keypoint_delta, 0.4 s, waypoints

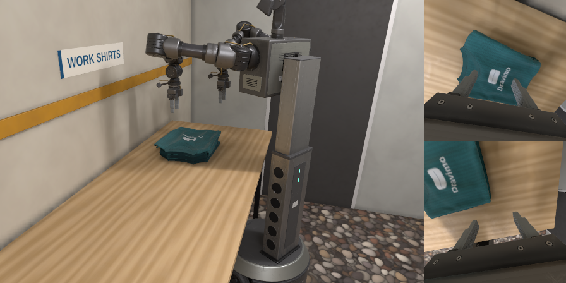R 73 469 1966, 0 100 1, 25 -1 97, 75. L -197 490 1802, 0 100 0, 18 0 98, 75. Base. Camera 749, 1 35 94, 100 -3 0

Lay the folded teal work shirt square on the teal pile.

R515496512 L479506424496500499502499498 B500500500
